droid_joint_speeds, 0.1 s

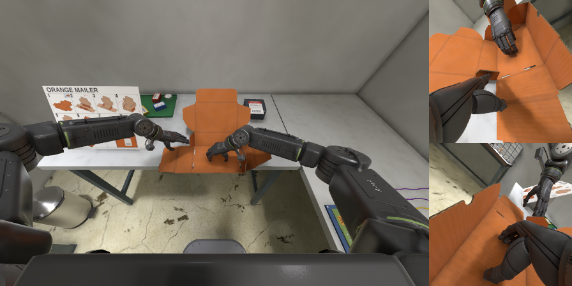R joints 60 30 -85 86 88 -47 -39, 489 -16 864, 1 1 -100, 9 100 1, 60, tips 13 2 104, 18 75 105, 3 75 105, -10 76 102, -23 75 92. L joints 86 50 -113 93 95 -37 -22, 523 204 903, -5 16 -99, -50 85 16, 65, tips 18 -48 98, 24 -123 78, 3 -128 87, -15 -122 82, -33 -103 72. Torso joints 786. Base. Head 0 52. Camera 127 1 1450, 62 0 -78, 0 -100 0

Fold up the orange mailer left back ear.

[0.01, 0.00, 0.00, 0.01, 0.00, -0.01, 0.01, 0.25, 0.000, 0.000, 0.000, 0.000, 0.000, 0.000, 0.000, 0.000, 0.000, 0.000, 0.000, 0.000, 0.000, 0.000, 0.000, -0.17, -0.38, 0.18, -0.37, 0.39, -0.14, -0.63, 0.22, 0.000, 0.000, 0.000, -0.016, 0.002, 0.002, 0.000, 0.000, 0.000, 0.000, 0.000, 0.000, 0.000, 0.000, 0.000, -0.005, 0.000, 0.000, 0.00, 0.00, 0.00]
